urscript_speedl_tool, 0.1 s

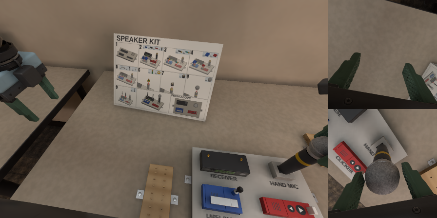R 363 295 142, 1 100 0, 51 0 86, 62. L -319 271 252, 0 100 0, 13 0 99, 69. Base. Camera 482, 0 75 66, 100 0 0

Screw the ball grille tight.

speedl(in_tool([-0.003, -0.001, -0.004, -0.03, 0.09, -2.12]), a=5) # right
rq_move(112) # right
speedl(in_tool([0.000, 0.000, 0.000, 0.00, 0.00, 0.00]), a=5) # left
rq_move(95) # left
set_base([0.000, 0.000, 0.00])
